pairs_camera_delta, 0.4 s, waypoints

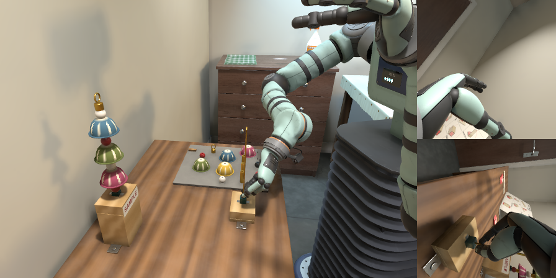R 88 130 674, -64 64 44, -17 43 -88, 0, tips 13 30 104, 14 46 106, 5 37 63. L 98 -131 276, -98 -9 18, 19 -11 98, 81, tips 13 10 103, 18 -89 104, 3 -90 105. Base. Camera 483, -1 -89 -45

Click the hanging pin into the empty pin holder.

R: rotation rx=+0.2 ry=+0.3 rz=-0.6 grip=+1 thumb thumb_x=+1 thumb_y=+5 thumb_z=+0 index index_x=+1 index_y=-6 index_z=-1 middle middle_x=+0 middle_y=+0 middle_z=+0 | L: position x=-1 y=+0 z=+0 rotation rx=+0.3 ry=+0.3 rz=+0.5 thumb thumb_x=+0 thumb_y=+0 thumb_z=+0 middle middle_x=+0 middle_y=+0 middle_z=+0 | base forward=+0 left=+0 turn_left=+0.0
